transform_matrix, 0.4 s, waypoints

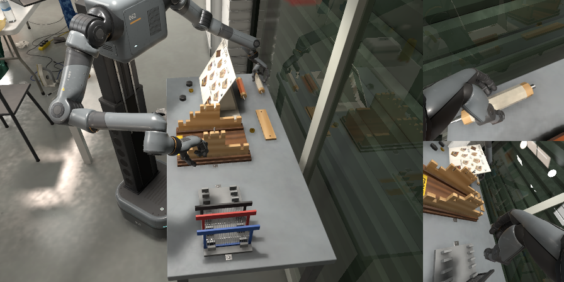R 520 -243 247, 36 18 -91, 9 97 22, 35, tips 17 21 123, 26 72 125, 6 72 124, -13 40 66. L 372 652 38, 8 -42 -91, -78 -60 20, 50, tips 17 -14 124, 27 -80 125, 6 -80 124, -13 -40 67. Base. Camera 972 -886 1105, -37 61 -70, 85 52 0
right matrix: -0.927 0.088 0.365 0.520 0.161 0.971 0.175 -0.243 -0.339 0.221 -0.914 0.247; gripper: 0.035; thumb: 0.017 0.021 0.123; index: 0.026 0.072 0.125; middle: 0.006 0.072 0.124; ring: -0.013 0.040 0.066
left matrix: 0.624 -0.777 0.082 0.372 -0.687 -0.595 -0.416 0.652 0.372 0.203 -0.906 0.038; gripper: 0.050; thumb: 0.017 -0.014 0.124; index: 0.027 -0.080 0.125; middle: 0.006 -0.080 0.124; ring: -0.013 -0.040 0.067
base: 0.000 0.000 0.000

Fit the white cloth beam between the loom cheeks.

right matrix: -0.927 0.085 0.366 0.520 0.158 0.972 0.174 -0.243 -0.341 0.219 -0.914 0.247; thumb: 0.016 0.021 0.123; middle: 0.006 0.073 0.124
left matrix: 0.624 -0.778 0.069 0.375 -0.688 -0.590 -0.423 0.648 0.370 0.216 -0.904 0.028; thumb: 0.017 -0.013 0.124; index: 0.027 -0.081 0.125; middle: 0.006 -0.081 0.125
